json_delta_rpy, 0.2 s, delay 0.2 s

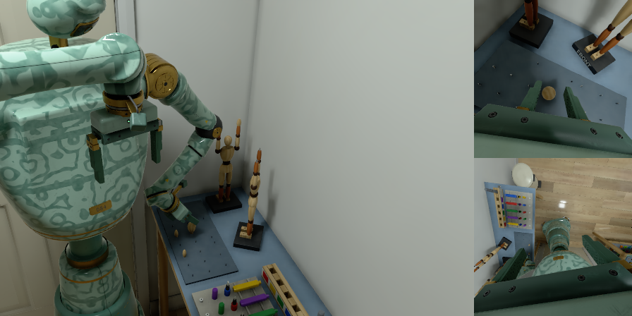R 347 -18 646, 0 1 -100, 0 -100 -1, 110. L 6 397 86, 7 66 -75, 100 -10 1, 44. Base. Camera 965 -336 1080, -61 60 -51, 67 74 7

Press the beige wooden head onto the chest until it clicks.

{}
